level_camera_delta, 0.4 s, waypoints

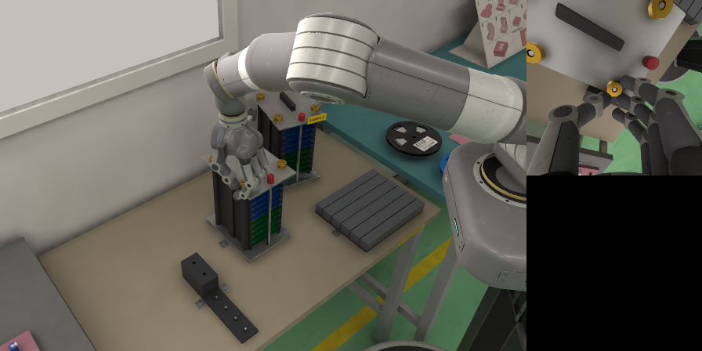R -42 801 883, 7 100 -4, 90 -8 -43, 7, tips 0 -16 175, 30 17 178, 0 14 177, -30 8 175. Base. Camera 1826, 1 66 75, 100 -1 0

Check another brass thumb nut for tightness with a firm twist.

R501501505501501500523t500488501i500506499m500511500r500513501 B500500500
